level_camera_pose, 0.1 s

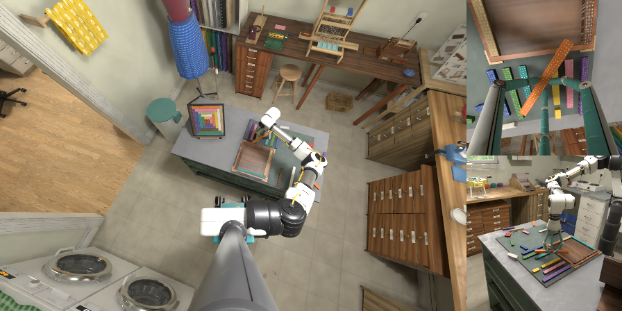R 224 1092 585, -4 100 4, -55 -5 83, 21, tips 0 -19 199, 13 10 198, -13 9 198. Base. Camera 1165, 0 93 36, 100 0 0
R556773396496600504445495583021t500500500i500500500m500500500 B500500500

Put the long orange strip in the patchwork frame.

R552773388495600508481491598006t500507497i496495498m505495498
